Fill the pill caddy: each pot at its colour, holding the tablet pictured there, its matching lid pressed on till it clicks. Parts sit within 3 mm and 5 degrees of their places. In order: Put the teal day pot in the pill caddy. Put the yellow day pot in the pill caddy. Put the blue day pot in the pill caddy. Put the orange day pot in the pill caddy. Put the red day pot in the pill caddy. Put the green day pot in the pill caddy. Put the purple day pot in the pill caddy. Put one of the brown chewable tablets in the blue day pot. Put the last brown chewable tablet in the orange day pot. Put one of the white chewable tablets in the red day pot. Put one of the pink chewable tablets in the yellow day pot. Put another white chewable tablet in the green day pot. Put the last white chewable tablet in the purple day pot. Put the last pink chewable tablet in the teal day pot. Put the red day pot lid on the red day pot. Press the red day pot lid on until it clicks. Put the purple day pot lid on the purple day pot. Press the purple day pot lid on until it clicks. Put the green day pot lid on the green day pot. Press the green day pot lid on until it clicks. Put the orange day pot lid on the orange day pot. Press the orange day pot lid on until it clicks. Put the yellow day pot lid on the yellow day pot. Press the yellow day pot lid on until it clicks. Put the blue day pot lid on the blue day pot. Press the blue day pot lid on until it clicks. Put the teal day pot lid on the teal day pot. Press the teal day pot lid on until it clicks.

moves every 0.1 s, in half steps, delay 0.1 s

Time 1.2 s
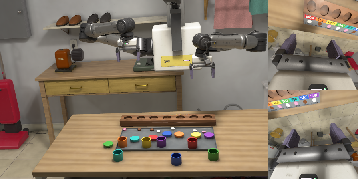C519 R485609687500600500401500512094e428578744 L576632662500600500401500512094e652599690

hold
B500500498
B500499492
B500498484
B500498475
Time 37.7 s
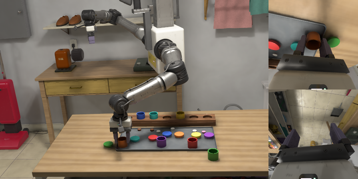C519 R418609836500600500482500598094e455578908 L472682602500600500401500511043e542617642

hold
L500500500500500500494
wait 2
L502490502
L507482505
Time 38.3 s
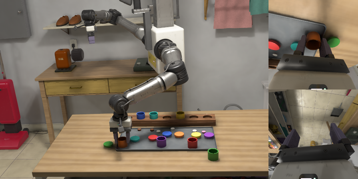C519 R418609836500600500482500598094e455578908 L473682602500600500401500512042e542617642

L525474513
L546472523
L569474534
Re500500500 L583476544e599496515
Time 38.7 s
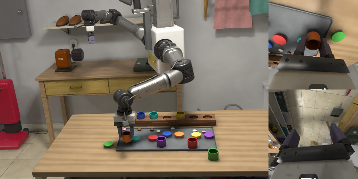C519 R418609836500600500482500598094e455578908 L479676606500600499401500511042e549616642

L589478549e604502522
L591480551e603504530
L593480549e603502536
L593480549
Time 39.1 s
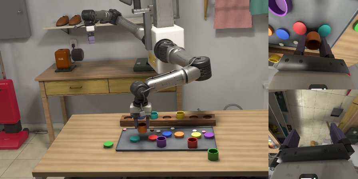C519 R418609837500600500482500598094e455578908 L499672616500600499401500512042e571615647

L591480549
L591480551
L591480551e590498559
L593480549e587502564
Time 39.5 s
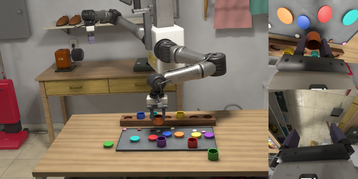C519 R418609836500600500482500598094e455578908 L518667627500600499401500511042e592615656

L593482549e582500570
L593486549e580494576
L593490549e577496583
L587494548e567498582
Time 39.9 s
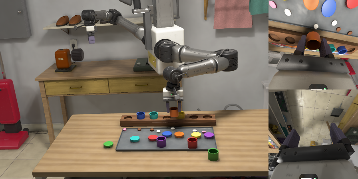C519 R418609836500600500482500598094e455578908 L539664637500600499401500512042e610615671

L561498533
L530502516
L513502508
L513502508
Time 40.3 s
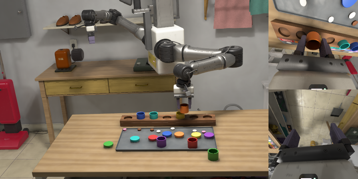C519 R418609837500600500482500598094e455578908 L550663643500600500401500512042e620614684

L515504508
L515504508
L513502506
L513502508
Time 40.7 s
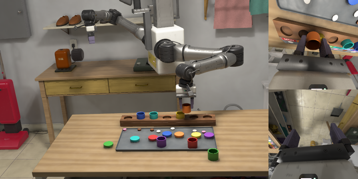C519 R418609836500600500482500598094e455578908 L553664645500600500401500511042e622614688

L515504508
L515504510e503438512
L513504508e487364505
L515502506e466328500
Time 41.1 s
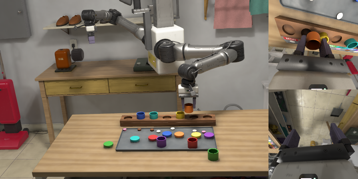C519 R418609837500600500482500598094e455578908 L556665647500600500401500512042e624609691

L517508506e442332493
L519518510e443374491
L521522512e462434496
L519522510e482472498
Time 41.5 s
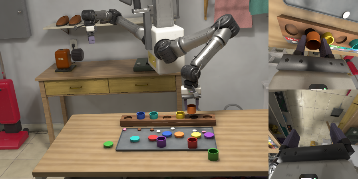C519 R418609836500600500482500598094e455578908 L560668649500600500401500511042e614576690

L515522508e487486492
L508522503e485490486
L500514500
hold
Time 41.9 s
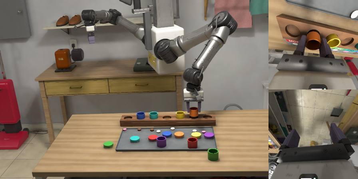C519 R418609836500600500482500598094e455578908 L562672650500600500401500511042e610571688

hold
hold
L500506500
L500514500
L500518500
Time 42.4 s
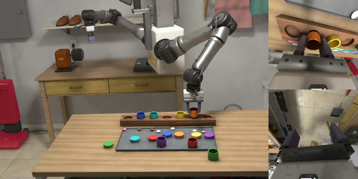C519 R418609836500600500482500598094e455578908 L562673650500600500401500511042e610571687

L502518500
L500516500
L500512500500500500510
L500506500500500500506
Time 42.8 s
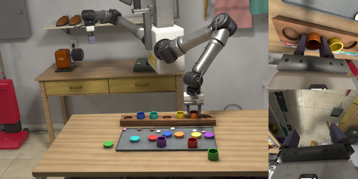C519 R418609837500600500482500598094e455578908 L562677650500600500401500511042e609573685

hold
hold
hold
hold
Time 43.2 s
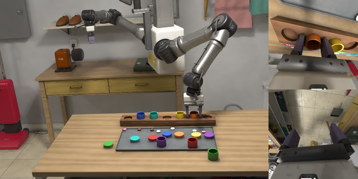C519 R418609836500600500482500598094e455578908 L562678650500600500401500511049e609573684

hold
hold
L500490500
L500480500
L499474492
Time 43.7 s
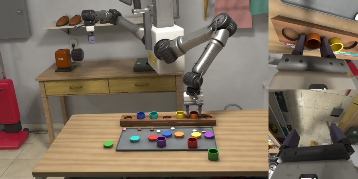C519 R418609836500600500482500598094e455578908 L562676650500600500401500512048e609573685

L496476479500500500506
L493482459
L487488436
L484494416
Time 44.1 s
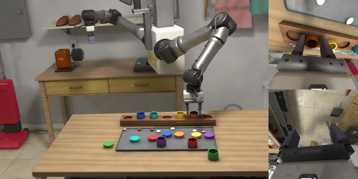C519 R418609837500600500482500598094e455578908 L561672643500600500401500512048e608572685

L481498403e480536449
L482500397
L482502397
L480502397
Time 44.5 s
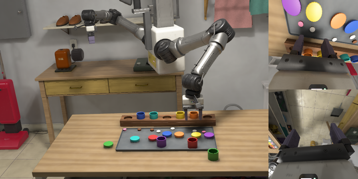C519 R418609837500600500482500598094e455578908 L557671623500600500401500512054e604579675

L480504395
L482506397
L483506401
L486510416
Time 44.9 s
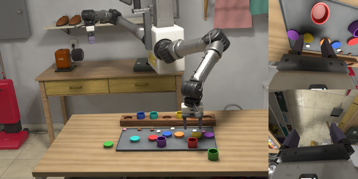C519 R418609836500600500482500598094e455578908 L553672600500600501401500512054e594588663

L488516432
L493520457
L498518480
L501510494
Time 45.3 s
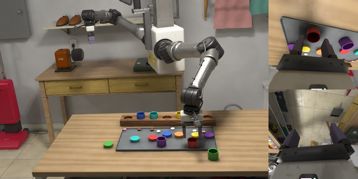C519 R418609836500600500482500598094e455578908 L550675588500600500401500512054e585596655

L500504498
hold
hold
L500508502
L500518502500500500494
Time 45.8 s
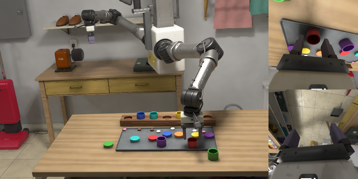C519 R418609836500600500482500598094e455578908 L551676587500600500401500512054e584597654

L500522500
L500522500
L500518500
L500512500500500500494
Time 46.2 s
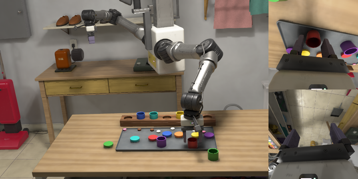C519 R418609836500600500482500598094e455578908 L550680588500600500401500512050e583598653

L500506500500500500494
hold
L500500500500500500494
hold
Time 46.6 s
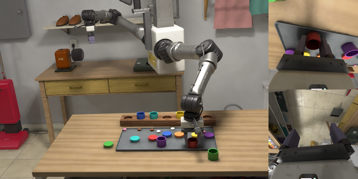C519 R418609836500600500482500598094e455578908 L550682588500600500401500512042e583599653

L500500500500500500494
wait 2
L502490502
L505480509
L515476530
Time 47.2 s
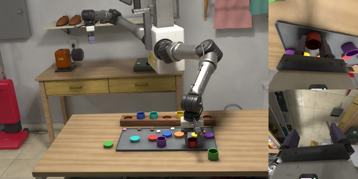C519 R418609837500600500482500598094e455578908 L550681588500600500401500512042e583598653

L526476553
L537478577
L544480594
L547482600e565454568
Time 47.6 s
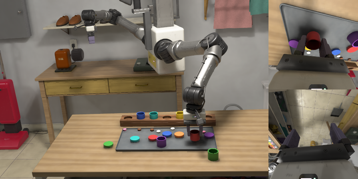C519 R418609836500600500482500598094e455578908 L556676598500600500401500512042e592590660

L549484602
L549486602
L549486602
L549486602
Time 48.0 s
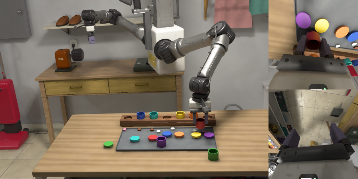C519 R418609837500600500482500598094e455578908 L566673620500600499401500512042e605580675

L545488598e520444571
L537494581e466412534
L527500560e424400499
L521504543e421422485
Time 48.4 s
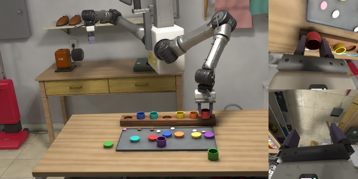C519 R418609837500600500482500598094e455578908 L576670640500600500401500512042e607566689

L517510530e455464489
L512512519
L505508509
hold
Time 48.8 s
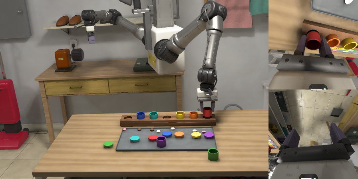C519 R418609837500600500482500598094e455578908 L579672647500600500401500511042e596556687

hold
hold
L500508500
L500516500
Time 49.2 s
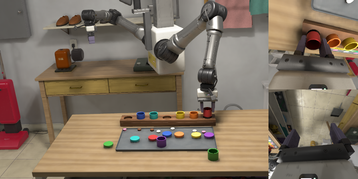C519 R418609837500600500482500598094e455578908 L579672648500600500401500512042e596556686

L500518500
L500518500
L500516500
L500512500500500500510
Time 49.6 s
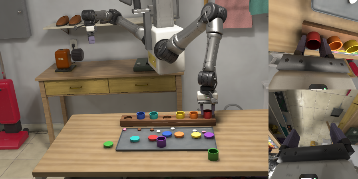C519 R418609836500600500482500598094e455578908 L579676647500600500401500511042e595558683

L500506500500500500506
hold
hold
hold
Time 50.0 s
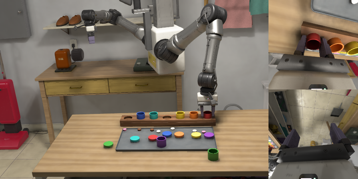C519 R418609836500600500482500598094e455578908 L579677647500600500401500512042e595559682

L500500500
hold
hold
L500490500
L500480498
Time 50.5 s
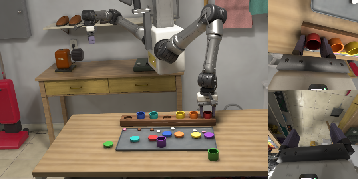C519 R418609836500600500482500598094e455578908 L579677647500600500401500512048e595559682

L499476492498500500500
L496476479498500500506
L495480457496500502500
L491486435496500502500
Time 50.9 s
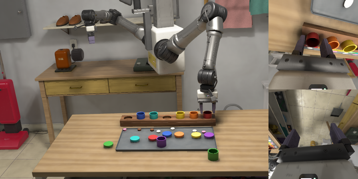C519 R418609837500600500482500598094e455578908 L579672644500600499401500512049e596557685

L490494414496500500500
L487496402496500500500
L486500396494500501500
L486502396494500501500
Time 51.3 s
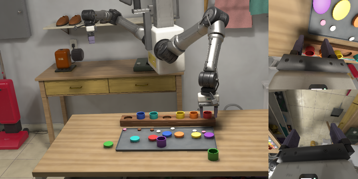C519 R418609836500600500482500598094e455578908 L576671625499600496401500512054e597563680

L486502396494500499500
L486500396494500499500
L486502396494500501500
L488502396
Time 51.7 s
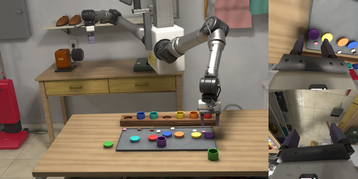C519 R418609836500600500482500598094e455578908 L573671603499600492401500511054e594574669

L488502396494500499500
L486502396494500499500
L486504398494500499500
L487508400494500499500
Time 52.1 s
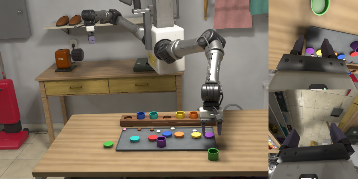C519 R418609836500600500482500598094e455578908 L570671580498599489401500511054e587587658

L490514414494500499500
L492520433494500499500
L497520457494500499500
L498518480
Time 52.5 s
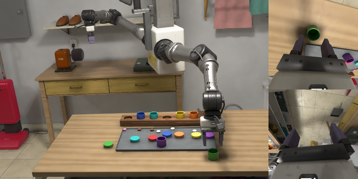C519 R418609836500600500482500598094e455578908 L567674564498599486401499511054e575603649

L501512492
L502506498498500500500
hold
L500500500
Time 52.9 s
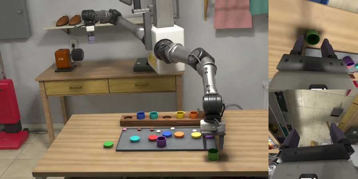C519 R418609836500600500482500598094e455578908 L568677562498599484401500511054e572606647

hold
L500508500
L502518500500500500494
L500524500
L500524500
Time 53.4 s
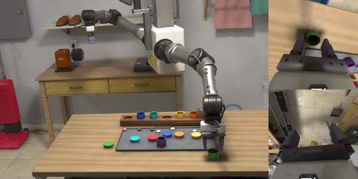C519 R418609836500600500482500598094e455578908 L568678562498599484401500512054e572607647

L500520500
L500514500
L500508500500500498495
hold
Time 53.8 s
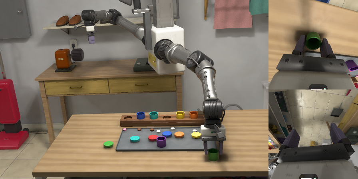C519 R418609836500600500482500598094e455578908 L568683562498599484401500511048e570610646

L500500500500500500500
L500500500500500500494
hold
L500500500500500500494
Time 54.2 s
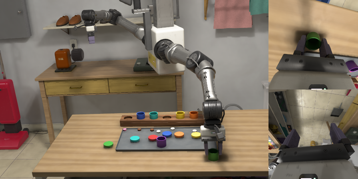C519 R418609836500600500482500598094e455578908 L568683562498599484401500511043e570610646

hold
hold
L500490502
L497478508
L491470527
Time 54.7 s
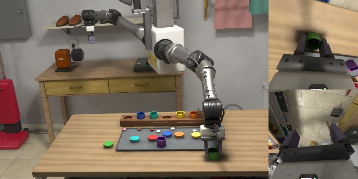C519 R418609837500600500482500598094e455578908 L568682562499599484401500511042e571609646

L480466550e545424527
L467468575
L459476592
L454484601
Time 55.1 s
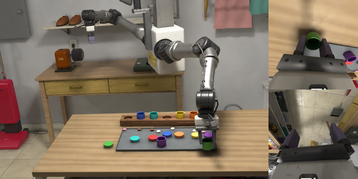C519 R418609836500600500482500598094e455578908 L562675575499599484401501511043e579595652

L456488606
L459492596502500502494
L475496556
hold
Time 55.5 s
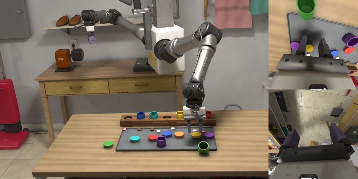C519 R418609837500600500482500598094e455578908 L554672595498599484401500512035e584578660

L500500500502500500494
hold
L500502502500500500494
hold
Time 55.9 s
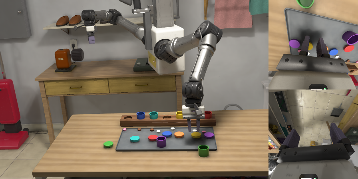C519 R418609836500600500482500598094e455578908 L554672596498599484401500511021e584577661

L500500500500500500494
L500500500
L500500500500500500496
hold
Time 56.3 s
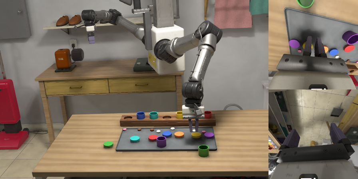C519 R418609836500600500482500598094e455578908 L553672596498599484401500511009e584577661

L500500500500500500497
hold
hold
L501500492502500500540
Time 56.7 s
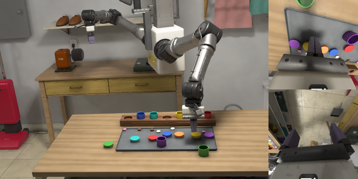C519 R418609836500600500482500598094e455578908 L553672596498599484401500511000e584577661

L504502482504500500540
L510504465508500499540
L514504449510500499540
L516506431510500499540
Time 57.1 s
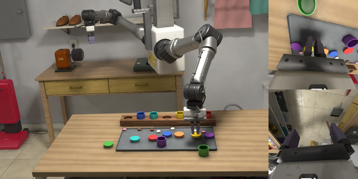C519 R418609837500600500482500598094e455578908 L555673590499599489401500511015e584581659

L519508422510500499535
L518512428510500497500
L515514441508500497500
L508516463506500499500
